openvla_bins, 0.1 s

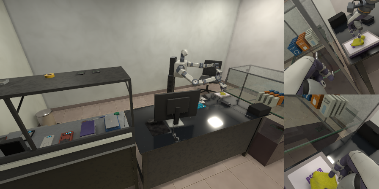R 1244 -65 2009, 16 82 54, 68 31 -67, 14, tips 15 26 124, 16 66 125, 6 43 74, -10 40 66, -21 39 59. L 1306 -302 2253, -8 96 27, -38 -28 88, 21, tips 15 -21 124, 15 -72 125, 6 -43 74, -10 -40 66, -21 -40 59. Base. Camera 1710, -3 -89 -45

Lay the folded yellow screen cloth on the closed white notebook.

132 129 130 132 136 133 48 128 128 128 128 128 128 128 128 128 128 128 129 128 128 129 128 128 128 128 128 128 57 128 128 128 128 128 128 128 128 128 128 128 128 128 128 128 128 128 128
